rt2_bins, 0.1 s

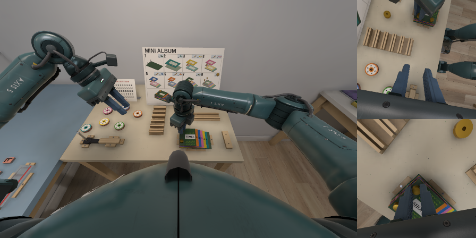R 422 -16 844, 0 0 -100, 84 -55 0, 14. L 404 191 1002, 0 -43 -90, -100 0 0, 26. Base. Head 0 50. Camera 106 0 1294, 64 0 -76, 0 -100 0

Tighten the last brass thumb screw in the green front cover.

0 128 129 128 128 128 85 237 128 128 128 128 128 128 194 128 128 128 128 128
